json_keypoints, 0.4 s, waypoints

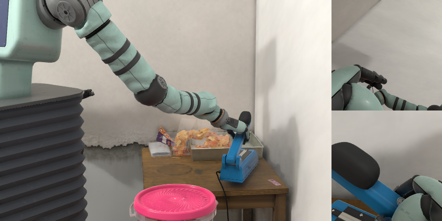R 650 -356 123, 53 22 -82, 38 -93 0, 1, tips 12 32 101, 16 50 102, 3 42 103. L 338 106 264, -45 -88 17, -85 36 -38, 81, tips 13 10 103, 18 -89 104, 3 -89 105. Camera -807 -1321 597, 73 65 -21, 66 -75 -2
{"right": {"points": [586.7, -382.1, 222.0, 645.9, -346.0, 123.5, 654.0, -365.7, 123.4], "thumb": [12.4, 32.2, 101.5], "index": [15.9, 50.3, 102.4], "middle": [2.8, 42.0, 103.3]}, "left": {"points": [391.9, 211.5, 243.2, 295.4, 124.2, 245.2, 381.3, 88.1, 283.1], "thumb": [12.7, 10.3, 103.3], "index": [17.8, -89.0, 104.3], "middle": [3.4, -89.5, 105.3]}}

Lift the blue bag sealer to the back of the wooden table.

{"right": {"points": [586.9, -381.7, 210.1, 645.8, -345.4, 111.5, 654.3, -366.0, 111.5], "thumb": [12.7, 30.7, 101.6], "index": [16.0, 51.7, 102.4], "middle": [2.9, 42.7, 103.6]}, "left": {"points": [391.6, 212.2, 243.4, 295.1, 124.9, 245.3, 380.9, 88.8, 283.5]}}
